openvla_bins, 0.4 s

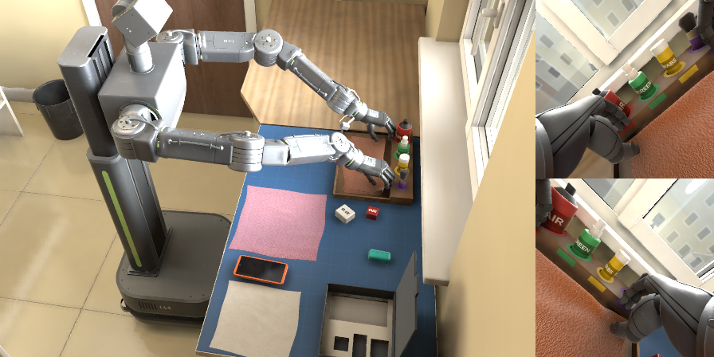R 345 9 1638, 36 68 63, 92 -13 -38, 30, tips 13 18 104, 17 61 105, 4 60 105, -11 60 103, -24 60 92. L 380 -133 1770, 36 68 64, -92 13 38, 30, tips 13 -18 105, 18 -61 105, 3 -61 105, -11 -59 102, -23 -62 92. Base. Camera 1247, -5 -69 -72

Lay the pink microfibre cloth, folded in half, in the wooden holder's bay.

96 108 108 129 121 135 98 128 128 128 128 128 128 128 128 128 128 128 128 128 129 128 97 109 109 128 122 134 98 128 128 128 128 128 128 128 128 128 128 128 128 128 128 128 128 128 128
